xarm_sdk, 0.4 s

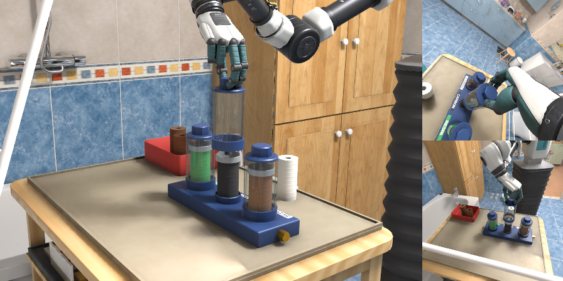R 539 -389 1105, -1 1 -100, 55 84 0, 30, tips 15 24 124, 25 69 125, 6 69 125, -10 43 55, -22 42 51. Base. Camera 1429 112 1244, -83 -50 -25, -52 85 0
arm.set_servo_cartesian([539.4, -388.9, 1104.5, 180.0, -0.5, 146.8])
arm.set_gripper_position(263)
arm.move_thumb(14.6, 24.2, 124.0)
arm.move_index(24.7, 69.0, 125.4)
arm.move_middle(6.1, 68.6, 124.8)
arm.move_ring(-10.4, 43.3, 55.5)
arm.move_little(-21.8, 41.8, 50.6)
base.move(0.0, 0.0, 0.0)

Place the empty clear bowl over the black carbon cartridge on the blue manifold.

arm.set_servo_cartesian([541.0, -388.5, 1046.9, 179.5, -1.1, 162.8])
arm.set_gripper_position(132)
arm.move_thumb(21.6, 62.2, 108.0)
arm.move_index(21.1, 46.9, 118.2)
arm.move_middle(5.5, 51.0, 117.6)
arm.move_ring(-10.2, 42.8, 55.5)
arm.move_little(-21.1, 41.1, 51.2)
base.move(-0.1, 0.1, 0.0)
